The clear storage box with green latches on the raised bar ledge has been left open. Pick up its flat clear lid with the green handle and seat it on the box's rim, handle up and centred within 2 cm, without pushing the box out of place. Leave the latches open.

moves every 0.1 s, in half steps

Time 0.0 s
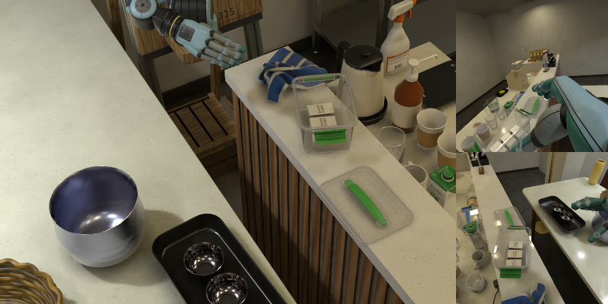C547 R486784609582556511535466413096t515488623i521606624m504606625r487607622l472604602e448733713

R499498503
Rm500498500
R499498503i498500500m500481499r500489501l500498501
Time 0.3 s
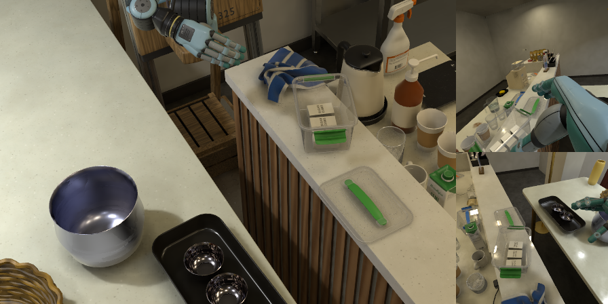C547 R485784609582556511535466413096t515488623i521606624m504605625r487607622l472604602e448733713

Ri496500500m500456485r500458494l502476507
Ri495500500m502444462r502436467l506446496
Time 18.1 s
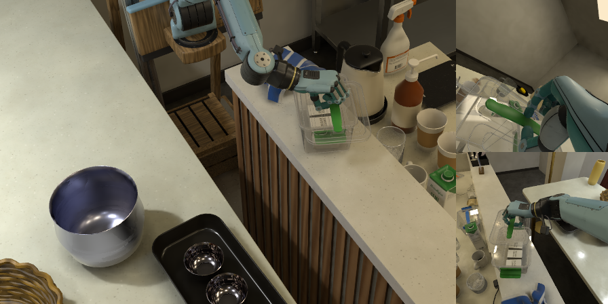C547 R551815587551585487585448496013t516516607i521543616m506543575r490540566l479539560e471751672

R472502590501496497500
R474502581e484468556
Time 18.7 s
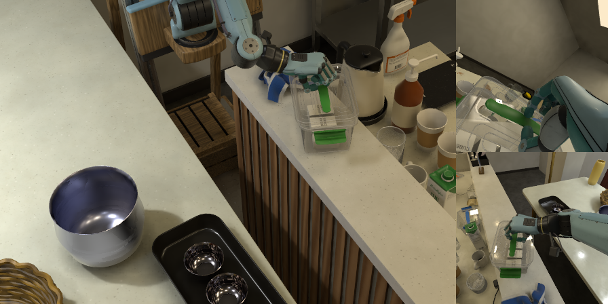C547 R545816605552584488585447498013t516516607i521543616m506543575r490540566l479539560e466742686

R491498527
hold
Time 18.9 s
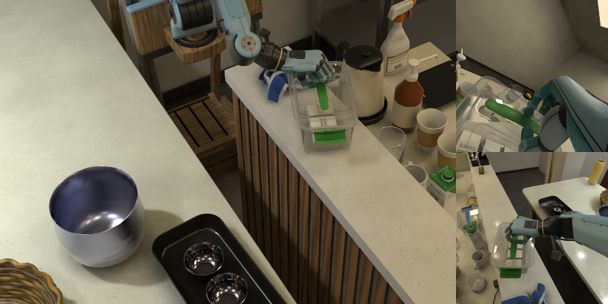C547 R545816607552584488585447498013t516516607i521543616m506543575r490540566l479539560e465741688

hold
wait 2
R501510497501498497500
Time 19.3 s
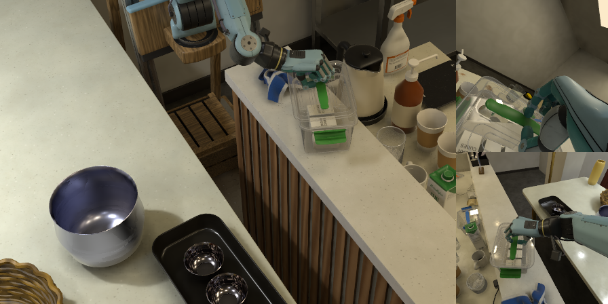C547 R545816607552584488585447498013t516516607i521543616m506543575r490540566l479539560e465741688

R501520494501498494500
R503526493500500493500
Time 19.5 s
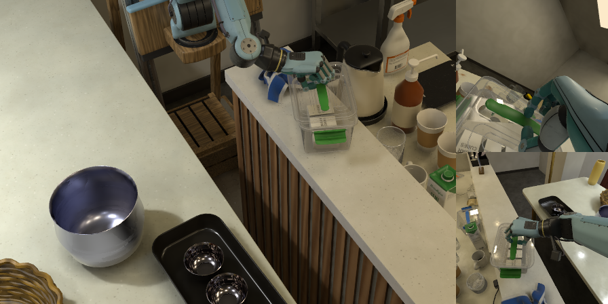C547 R545817607553584489584446499013t516516607i521543616m506543575r490540566l479539560e465742686

R502520499500500493500
R500516500
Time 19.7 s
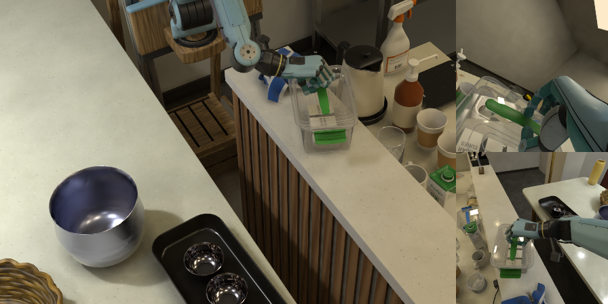C547 R545820606555582489583444499013t516516607i521543616m506543575r490540566l479539560e466743684

R500512500
R500508500
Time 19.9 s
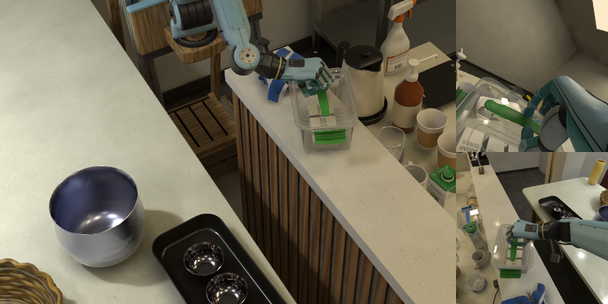C547 R545822606556582489582443499013t516516607i521543616m506543575r490540566l479539560e466743683

R500504500
R499502498
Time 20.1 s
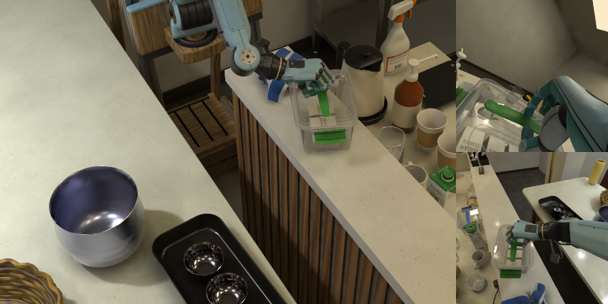C547 R545822606556582489582443499013t516516607i521544616m506543575r490540566l479539560e466743683

R499502496
R501502494
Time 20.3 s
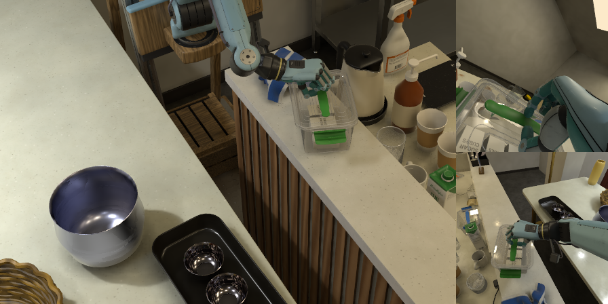C547 R545822605556582489583444499013t516516607i521544616m506543575r490540566l479539560e466744683

R503502493
R505498497
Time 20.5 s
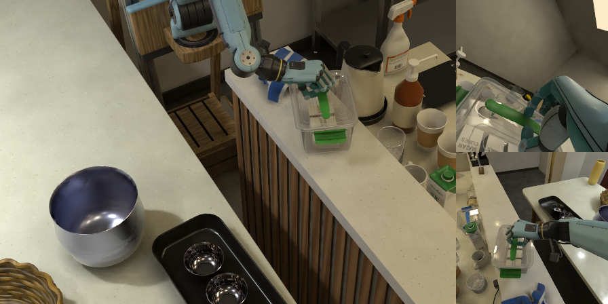C547 R546822605556582489583444499013t516516607i521543616m506543575r490540566l479539560e466744682

R506500498
R508500502498500501500
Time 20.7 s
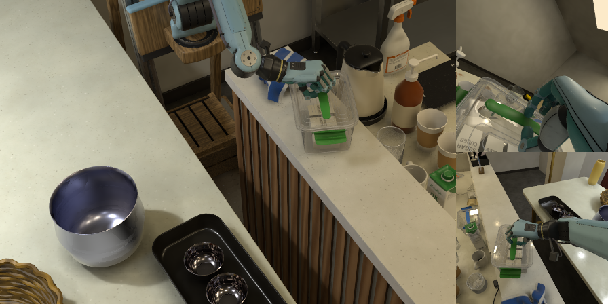C547 R546822604556582489583444499013t516516607i521543616m506543575r490540566l479539560e467744682

R511502502499500503500
R509506503499500506500
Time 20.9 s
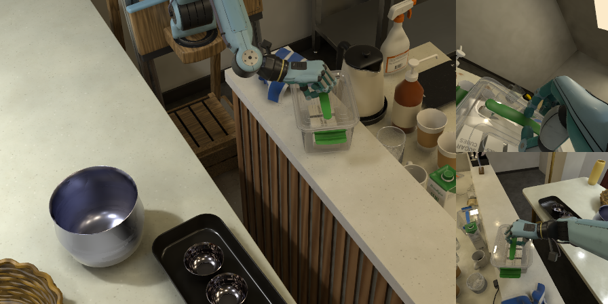C547 R547823604555583489583444499013t516516607i521543616m506543575r490540566l479539560e467744682

R507508503500500507500
R502508503500500507500
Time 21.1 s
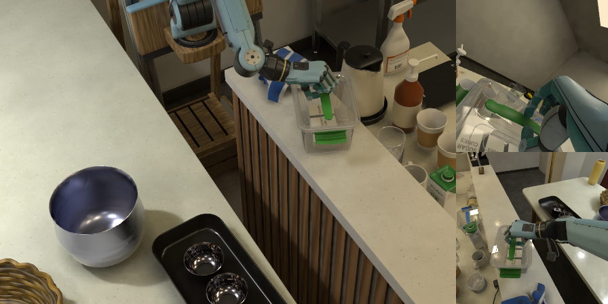C547 R547823604554584489584446499013t516516607i521543616m506543575r490540566l479539560e467744682

R501508504500500507500
hold
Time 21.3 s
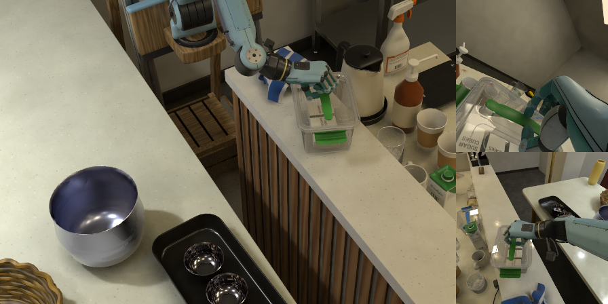C547 R547824604551585489585448499013t515516607i521543616m506543575r490540566l479539560e468744682

R498506504
hold
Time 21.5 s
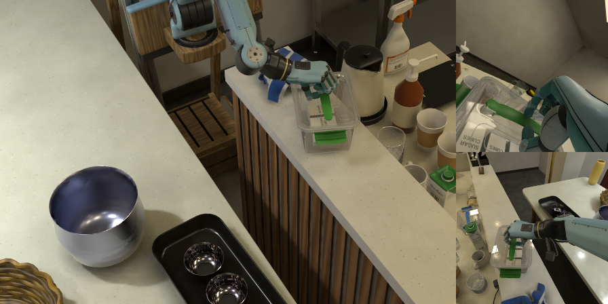C547 R547824605550586488586450499013t515516607i521544616m506543575r490540566l479539560e468744683

hold
Ri501512506
Ri500512505
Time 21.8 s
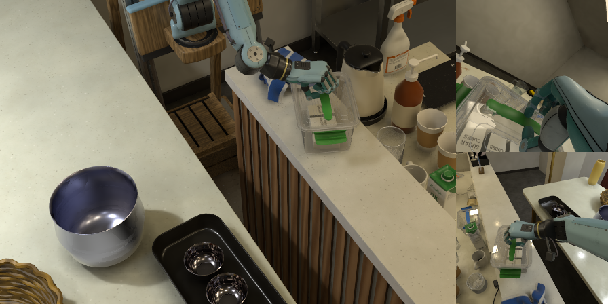C547 R547824605550586488587450499013t515516607i521544616m506543575r490540566l479539560e468744683

Ri499512506
Rt500499500i499511503
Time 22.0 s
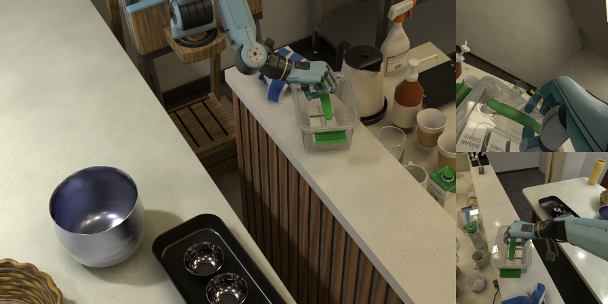C547 R547824605550586488587450499017t515517607i521555621m506543575r490540566l479539560e468744683

Ri500510502
Ri501509501
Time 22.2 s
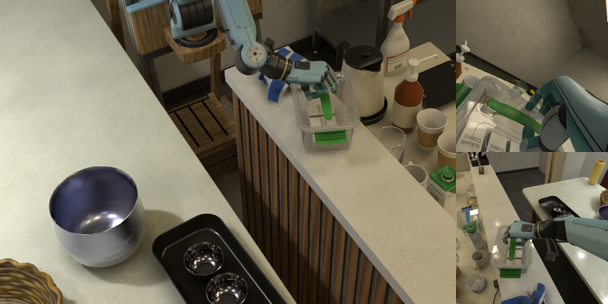C547 R547824605550586488587450499020t514517607i520561623m506543575r490540566l479539560e468744683

Ri502509501
Ri502509501
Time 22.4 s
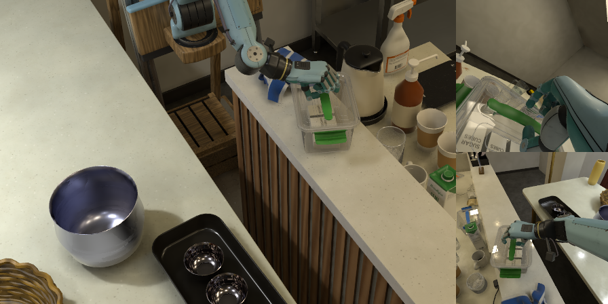C547 R547824605550586488587450499023t514517607i521566623m506543575r490540566l479539560e468744683

hold
hold
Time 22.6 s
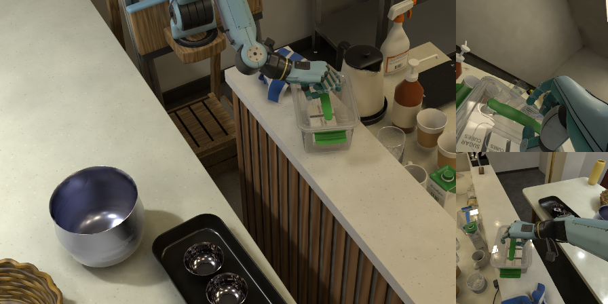C547 R547824605550586488587450499026t514517607i522571624m506543575r490540566l479539560e468744683

R498498501i500501500
R498496501
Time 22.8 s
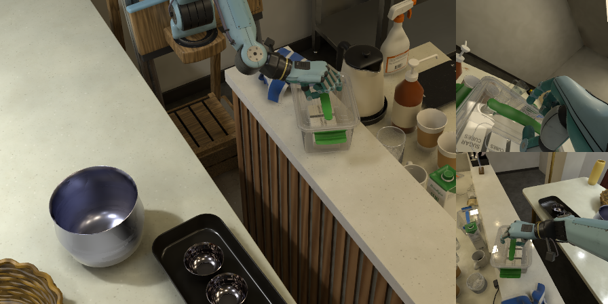C547 R547824605550586489587450499026t514517607i522572624m506543575r490540566l479539560e468744683

R488494500
R481492500
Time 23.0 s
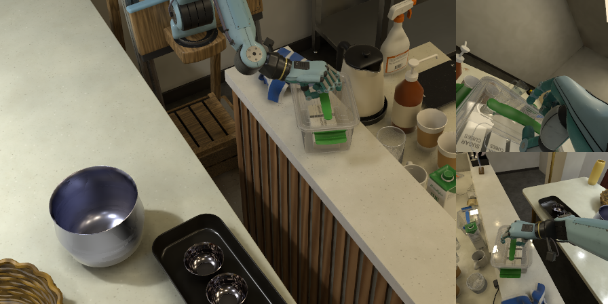C547 R546824605550586489586450499027t515517607i522572624m506543575r490540566l479539560e467744683

R474484500499500496500
R472474501498500494500
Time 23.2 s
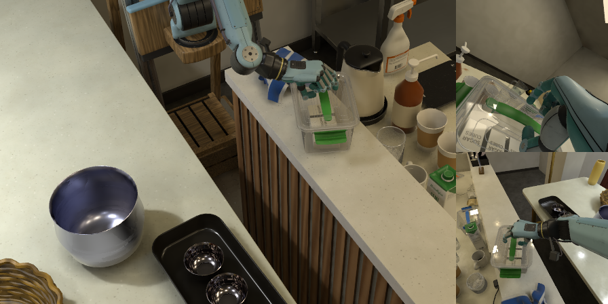C547 R544823605551585488586449499027t515516607i522572624m506543575r490540566l479539560e466743683

R469456501500500488500i499500501
R465440501501500483500
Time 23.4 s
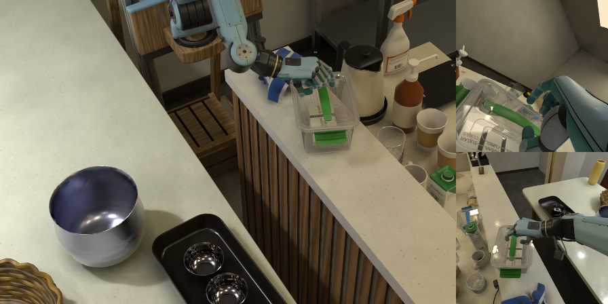C547 R541819604554583488584445499027t515516607i522572624m506543575r490540566l479539560e465742685

R451428498502500477500i499500501
R440422499501500473500
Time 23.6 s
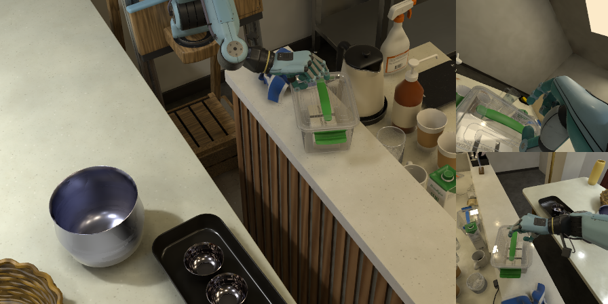C547 R537812604560579489580440498027t515516607i521572625m506543575r490540566l479539560e463741686

R427422498502500470500
R420428498501498468500
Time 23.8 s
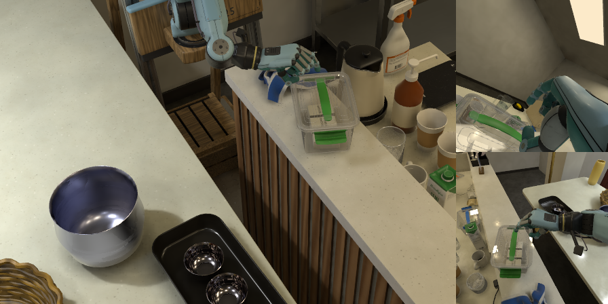C547 R531805604567574489574433498027t515516607i521572625m506543575r490540566l479539560e460740688

R424438497502498470500
R437452498501500476500
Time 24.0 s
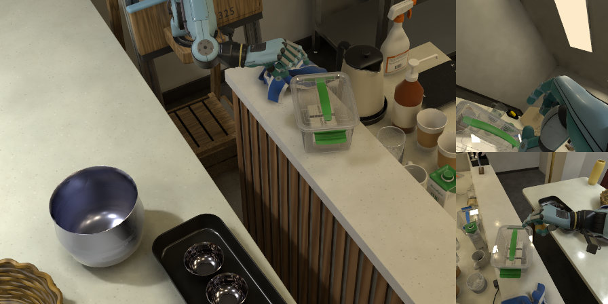C547 R524799604573567489567426498027t515516607i521572625m506543575r490540566l479539560e457740688

R462472501502500484500
R482486502
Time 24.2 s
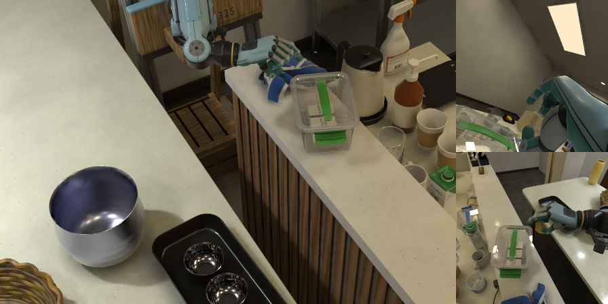C547 R521797603576564489564423498027t515516607i521572625m506543575r490540566l479539560e455740689

hold
hold
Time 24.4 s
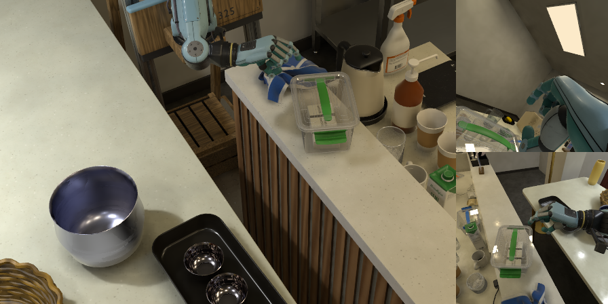C547 R521797603576564490564423498027t515516607i521572625m506543575r490540566l479539560e455740688

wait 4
R502500503
hold
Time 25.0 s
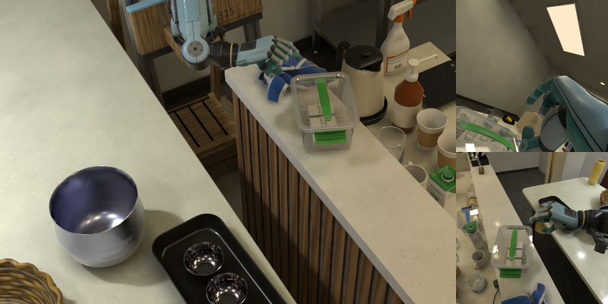C547 R521797603576564490564423498027t515516607i521572625m506543575r490540566l479539560e455740688

hold
hold
